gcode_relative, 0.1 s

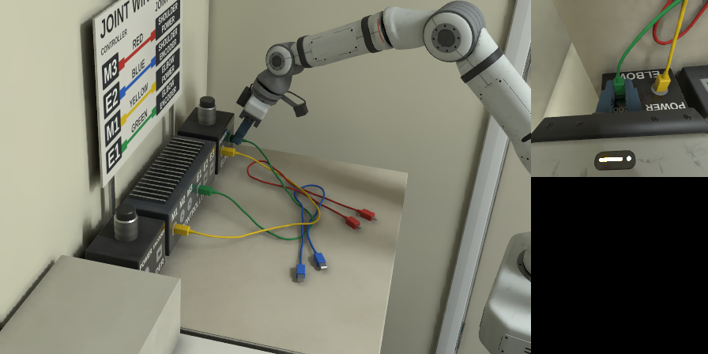R 795 -22 54, 42 10 -90, -22 98 0, 15. Camera 103 1393 868, 35 -79 -50, -90 -43 6

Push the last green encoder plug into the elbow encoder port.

G91 G1 X-0.2 Y0.0 Z0.5 A0.0 B0.2 C-0.1 S29.7
